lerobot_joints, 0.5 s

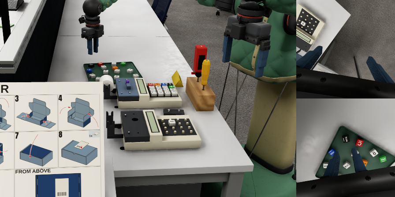R joints 102 74 -110 110 -90 81 101, 683 -498 92, 0 0 -100, -91 -42 0, 30. L joints 109 67 -90 103 -79 105 -143, 715 465 355, 0 0 -100, 0 100 0, 110. Torso joints 524. Base. Camera 1479 1145 711, -51 -74 -43, -84 55 5
{"right_j1.pos": 102.5, "right_j2.pos": 73.8, "right_j3.pos": -110.1, "right_j4.pos": 109.7, "right_j5.pos": -89.5, "right_j6.pos": 81.0, "right_j7.pos": 100.5, "right_grip.pos": 27, "left_j1.pos": 108.7, "left_j2.pos": 67.1, "left_j3.pos": -90.1, "left_j4.pos": 102.9, "left_j5.pos": -79.1, "left_j6.pos": 104.7, "left_j7.pos": -142.9, "left_grip.pos": 100, "t1.pos": 524.3, "forward.pos": 0.0, "left.pos": 0.0, "turn_left.pos": 0.0}

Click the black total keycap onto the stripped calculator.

{"right_j1.pos": 99.6, "right_j2.pos": 74.1, "right_j3.pos": -111.5, "right_j4.pos": 108.1, "right_j5.pos": -91.7, "right_j6.pos": 77.1, "right_j7.pos": 101.8, "right_grip.pos": 27, "left_j1.pos": 108.8, "left_j2.pos": 67.1, "left_j3.pos": -90.0, "left_j4.pos": 102.9, "left_j5.pos": -79.1, "left_j6.pos": 104.9, "left_j7.pos": -142.8, "left_grip.pos": 100, "t1.pos": 522.7, "forward.pos": 0.0, "left.pos": 0.0, "turn_left.pos": 0.0}
